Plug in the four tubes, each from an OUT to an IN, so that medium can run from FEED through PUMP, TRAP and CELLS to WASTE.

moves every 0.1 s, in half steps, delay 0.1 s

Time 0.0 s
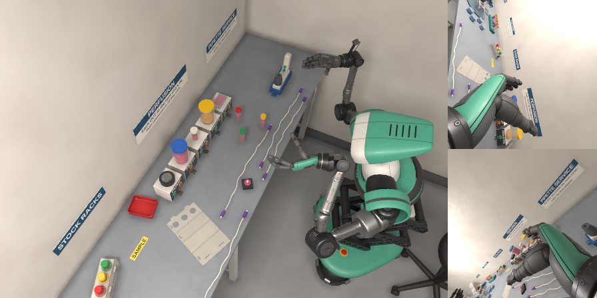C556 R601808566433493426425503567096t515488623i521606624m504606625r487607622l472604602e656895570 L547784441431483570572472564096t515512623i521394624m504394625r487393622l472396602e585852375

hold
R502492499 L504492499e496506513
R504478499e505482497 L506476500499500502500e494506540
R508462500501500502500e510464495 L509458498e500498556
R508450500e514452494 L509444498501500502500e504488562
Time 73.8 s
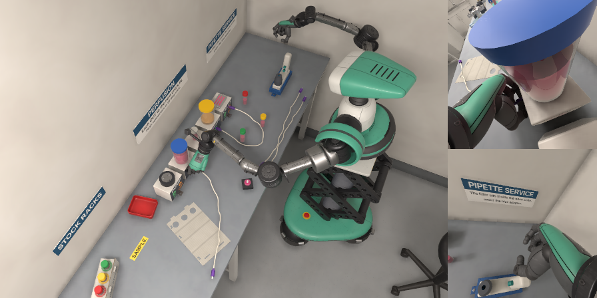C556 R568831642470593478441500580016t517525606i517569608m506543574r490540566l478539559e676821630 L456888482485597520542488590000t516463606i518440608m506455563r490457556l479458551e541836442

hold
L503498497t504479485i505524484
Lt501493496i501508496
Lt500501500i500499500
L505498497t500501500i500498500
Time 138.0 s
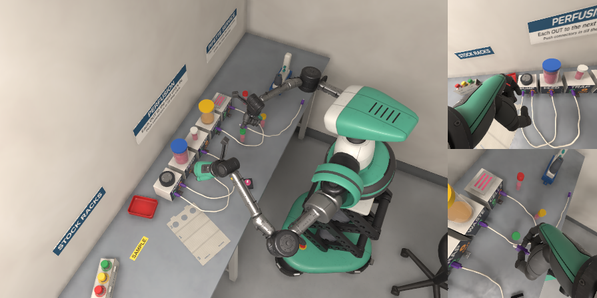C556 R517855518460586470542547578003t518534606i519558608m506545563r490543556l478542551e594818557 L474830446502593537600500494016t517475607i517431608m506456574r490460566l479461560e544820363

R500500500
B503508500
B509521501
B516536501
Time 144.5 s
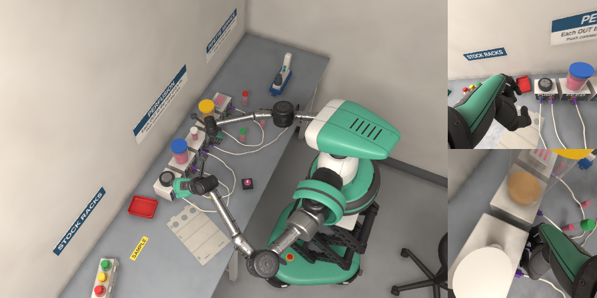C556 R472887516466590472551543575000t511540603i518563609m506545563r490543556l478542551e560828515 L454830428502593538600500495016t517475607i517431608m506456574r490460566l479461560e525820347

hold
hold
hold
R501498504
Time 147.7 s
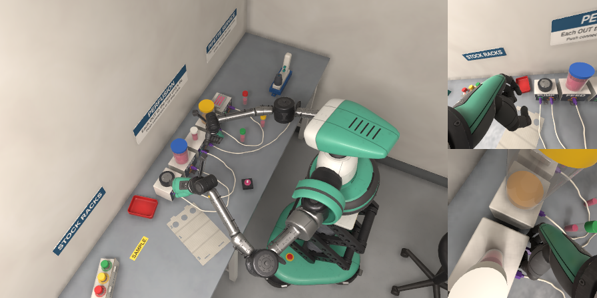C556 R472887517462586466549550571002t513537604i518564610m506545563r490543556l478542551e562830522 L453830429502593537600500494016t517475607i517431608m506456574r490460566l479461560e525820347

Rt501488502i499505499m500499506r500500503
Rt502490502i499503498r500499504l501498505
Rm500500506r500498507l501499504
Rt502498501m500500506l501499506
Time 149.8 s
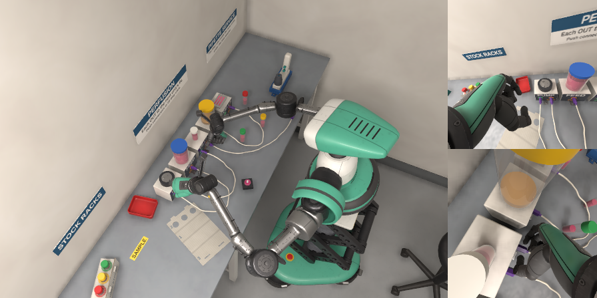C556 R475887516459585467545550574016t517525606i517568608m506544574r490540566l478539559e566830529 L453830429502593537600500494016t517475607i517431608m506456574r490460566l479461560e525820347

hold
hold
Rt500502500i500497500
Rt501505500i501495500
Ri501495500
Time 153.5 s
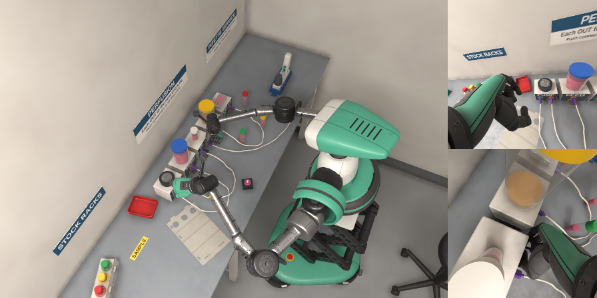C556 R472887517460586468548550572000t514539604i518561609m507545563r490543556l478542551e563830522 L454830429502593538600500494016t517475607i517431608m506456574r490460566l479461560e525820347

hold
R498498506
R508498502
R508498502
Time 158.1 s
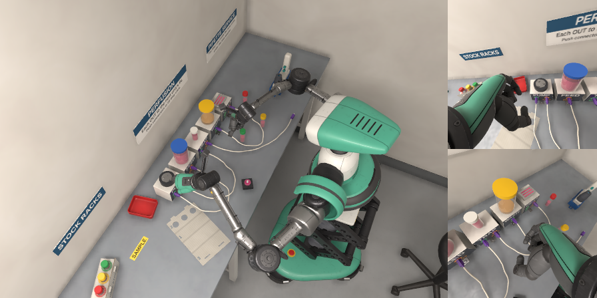C556 R501850511466589470506534594016t517525606i517569607m507543574r490540566l478539559e581814554 L457831436502592538600500494016t517475607i517431608m506456574r490460566l479461560e529820355

B502438499
B502437498
B502438499
B502442499
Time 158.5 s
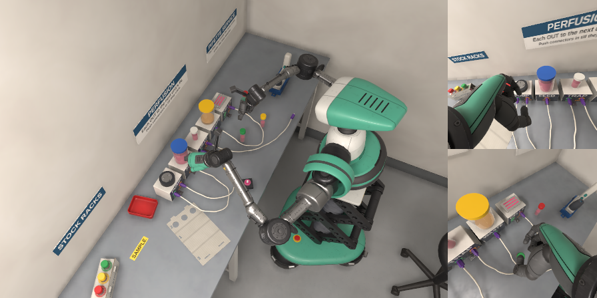C556 R513849534465589469506535594016t517525606i517569607m507543574r490540566l478539559e593814576 L469830460502593538600500494016t517475607i517431608m506456574r490460566l479461560e539820377

B501449499
B501459499
B501470499
B501483500
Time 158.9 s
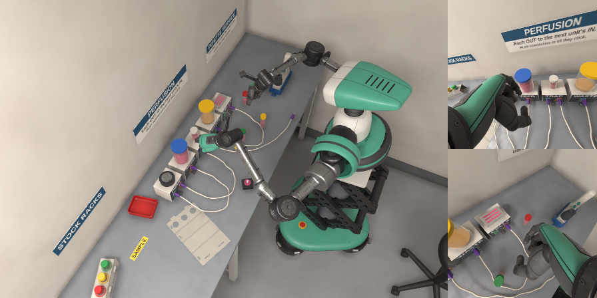C556 R523850555465588469506535593016t517525606i517569607m507543574r490540566l478539559e603814596 L479830481502593537600500494016t517475607i517431608m506456574r490460566l479461560e549820397

hold
hold
hold
hold
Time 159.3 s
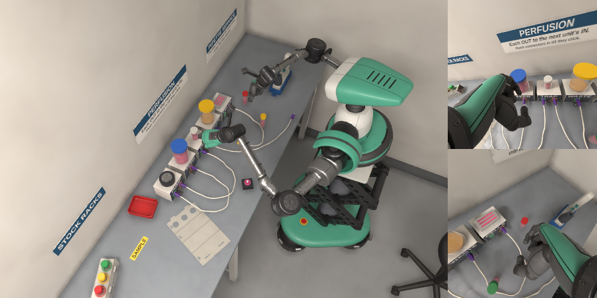C556 R525850558465589469506535594016t517525606i517569607m507543574r490540566l478539559e605814600 L480830484502593537600500494016t517475607i517431608m506456574r490460566l479461560e551820401

hold
hold
hold
hold
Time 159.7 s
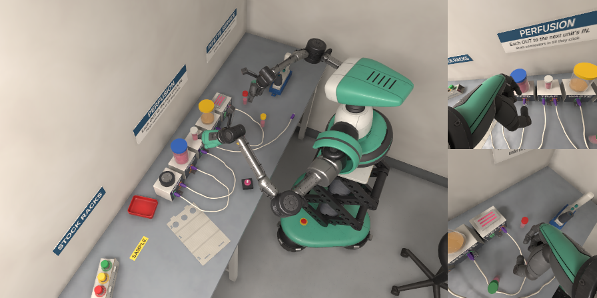C556 R525850558465589469506535594016t517525606i517569607m507543574r490540566l478539559e605814600 L480830484502593537600500494016t517475607i517431608m506456574r490460566l479461560e551820401

R509494517502496501500 L517502512500502500500
R521488540506490502500 L537504530500504500500
R536482567507484504500 L562506550500506500500
R544478584509478505500 L578510561502508501500
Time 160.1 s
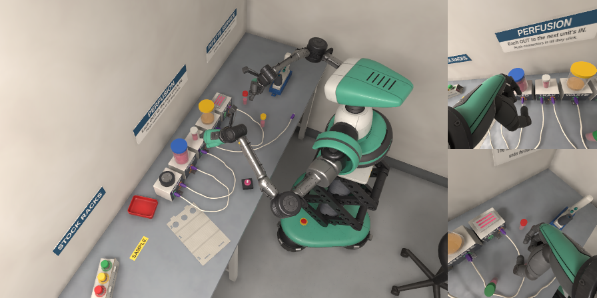C556 R527848561466589470503533594016t517525606i517569607m507543574r490540566l478539559e608814602 L483831486503593537600500492016t517475607i517431608m506456574r490460566l479461560e551820401

R548476592511476505500e586492555 L585512565502510499500
R548476592511476503500 L585514565501510498500
R548476592511476503500 L584514567501510498500
R548478592511476505500 L584516567501510498500
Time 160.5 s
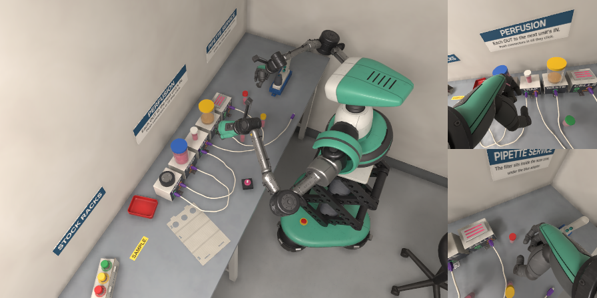C556 R536844580467590471486526596016t517525606i517569607m507543574r490540566l478539559e625813614 L500833500505592538599500486016t517475607i517431608m506456574r490460566l479461560e549821403

R548476592511478505500 L584516567502512499500
R548476592511478505500 L584516567502512501500e472508538
R546476591511476505500e592498513 L582518567502512499500e470508545
R546476589511476503500 L583518565501512498500e467512553
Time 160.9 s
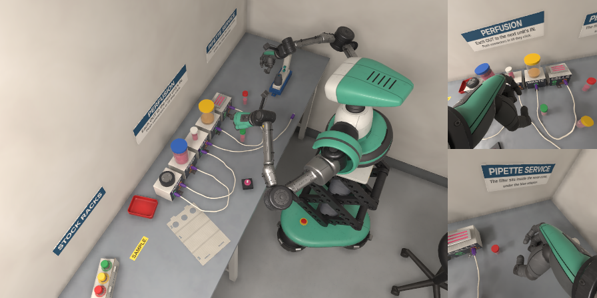C556 R546839599468591473470517594016t517525606i517569607m507543574r490540566l478539559e645815620 L517837514508592538598500479016t517475607i517431608m506456574r490460566l479461560e544823410

R548474590513476504500 L583520565501512498500e468512564
R548476592513476506500 L583522565500512500500e468514565
R548476592511476505500 L583524565502512501500e472514573
R546476589511478505500 L583526565502514499500
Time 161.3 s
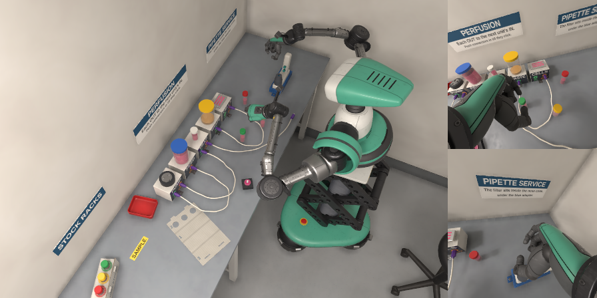C556 R555834618470592476453508588016t517525606i517569607m507543574r490540566l478539559e663814621 L534841528512592538596499471016t517475607i517431608m506456574r490460566l479461560e537825422

R538480574509482505500 L581528564502514499500
R528486552507486504500 L582530562502514499500
R513492527 L582532562502514499500
L580534562502516499500e496516582
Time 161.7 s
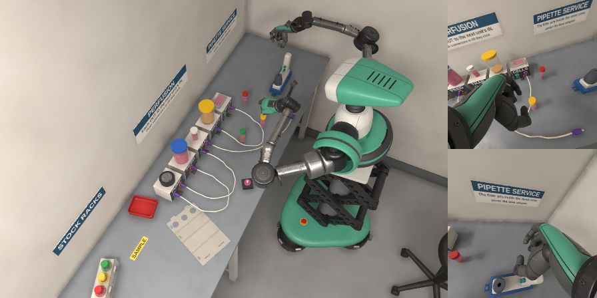C556 R563830634470593478441500581016t517525606i517569607m507543574r490540566l478539559e673815620 L552847541516591538592499462016t517475607i517431608m506456574r490460566l479461560e532829439

R500500500 L580538560502518499500e502516578
L579542557502518499500e507520575
L578548555502518499500e510528570
L576554552502520499500e515530561
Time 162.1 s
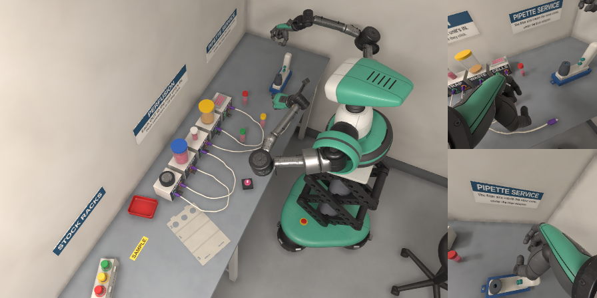C556 R564830635470593478441500581016t517525606i517569607m507543574r490540566l478539559e674815619 L568855554521591536587499451016t517475607i517431608m506456574r490460566l479461560e532833456

L571560549502522499500e518534551
L566568543502524499500e519536539
L559580534503526497500e518540522
L551584526505528497500e515540507
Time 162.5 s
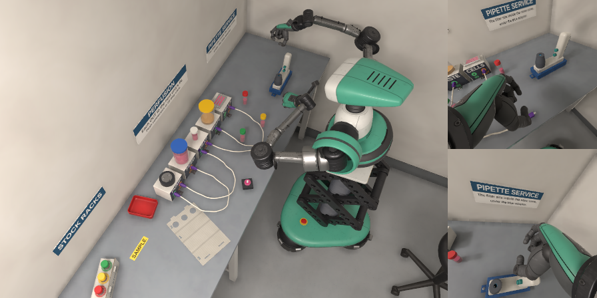C556 R564830635470593478441500581016t517525606i517569607m507543574r490540566l478539559e674815619 L584868565527590533578499438016t517475607i517431608m506456574r490460566l479461560e536840468

L533576514504520499500e512536495
L517558505502512499500e509526492
L506532500501506498500
hold
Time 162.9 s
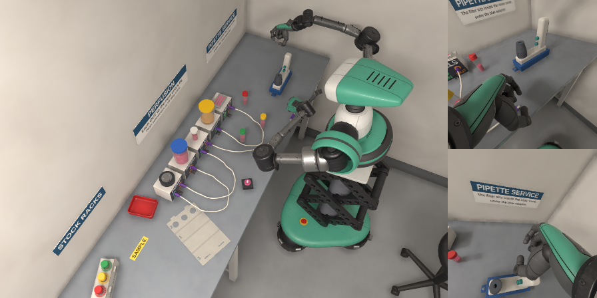C556 R564830635469593478441500581016t517525606i517569607m507543574r490540566l478539559e674815619 L591884569533589531569500427016t517475607i517431608m506456574r490460566l479461560e539847469

hold
hold
hold
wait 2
L490500493
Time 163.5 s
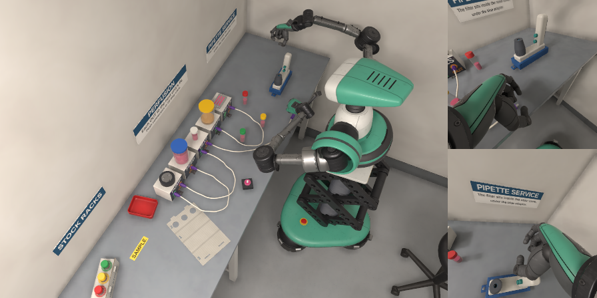C556 R564830635469593478441500581016t517525606i517569607m507543574r490540566l478539559e674815619 L592885569534589531568500426016t517475607i517431608m506456574r490460566l479461560e539848468

L479502485
L474504482
L476504482
L486502490
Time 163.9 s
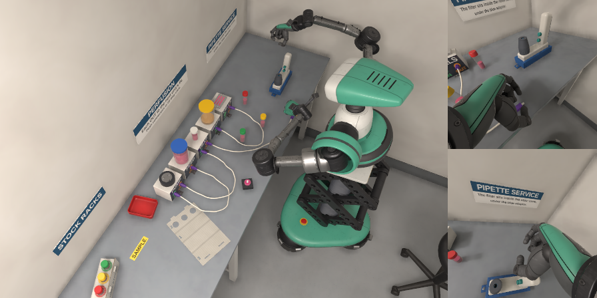C556 R564830635469593478441500581016t517525606i517569607m507543574r490540566l478539559e674815619 L587886566534589531568500427016t517475607i517431608m506456574r490460566l479461560e538847464

hold
L500500500
hold
hold
hold
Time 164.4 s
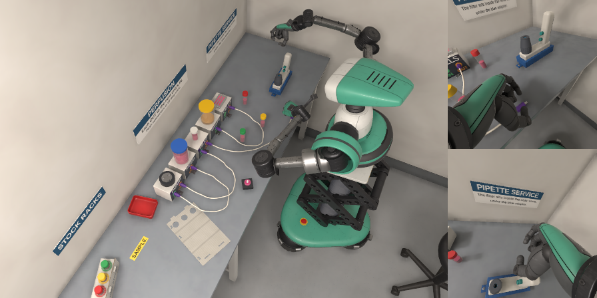C556 R564830635469593478441500581016t517525606i517569607m507543574r490540566l478539559e674815619 L586886565534589531568500426016t517475607i517431608m506456574r490460566l479461560e537847462

hold
L497504497502488501500
L492510493502476501500
L492518493500466500500e513524512
L493522494500464500500e517526520
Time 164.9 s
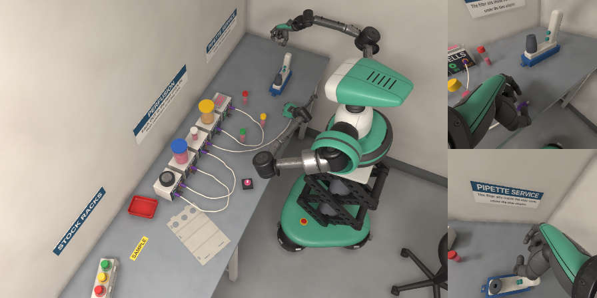C556 R564830635469593478441500581016t517525606i517569607m507543574r490540566l478539559e674815619 L585887564531589534574500432016t517475607i517431608m506456574r490460566l479461560e538849462

L495528496500468500500e517526520
L498532499500476500500t500497500i500503500
L498530499500486500500t501492500i501509500
L501524498t501492499i501504499
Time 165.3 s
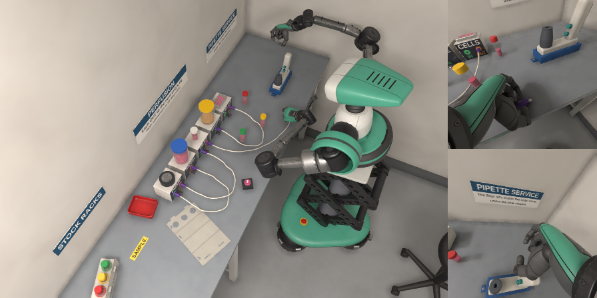C556 R564830635469593478441500581016t517525606i517569607m507543574r490540566l478539559e674816619 L584894564522589540587500451014t517473607i517433608m506456574r490460566l479461560e541854465

L499516498t501487494i502512494m500500498r500500498l500500498
Lt500501500i500504500m500500501r500499500l501500500
Lt500505501i500500501m500500501r500500501
Lt501492496i502509496m500500499r500500499l500500499
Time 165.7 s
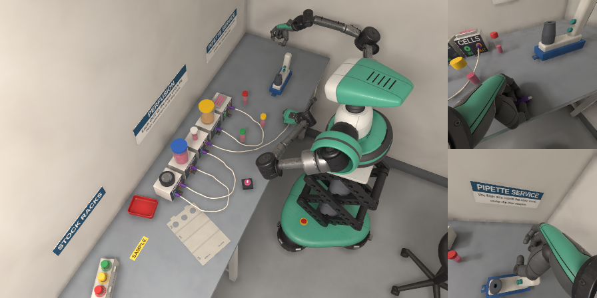C556 R564830635469593478441500581016t517525606i517569607m507543574r490540566l478539559e674816619 L584896564522589540588500452004t518467606i518440607m506457574r490460565l479461559e542856465

Lt503478487i505522485m500500497r500500497l500500497
L502498501t504473483i506525482m500500497
Lt502477485i504521486m500500497r500500497l501499497
Lt502479487i504518489m500500497r500500497
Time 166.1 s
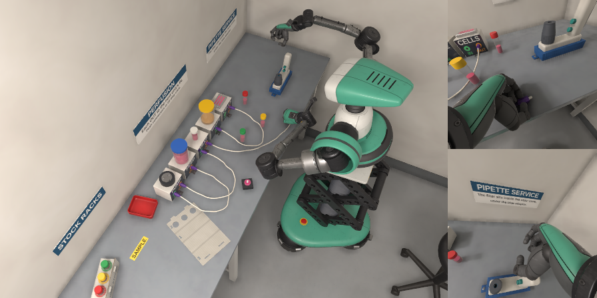C556 R564830635469593478441500581016t517525606i517569607m507543574r490540566l478539559e674816619 L584896564522589540588500452003t519467607i519443607m507457571r490460563l479461557e542856465

Lt501483489i503515491m500500497l501499498
Lt500488492i502511494m500500497r500500497l500500498
Lt499493494i501508496m500500497l500500498
Lt499494496i501506497m500500497r500499497l500500498
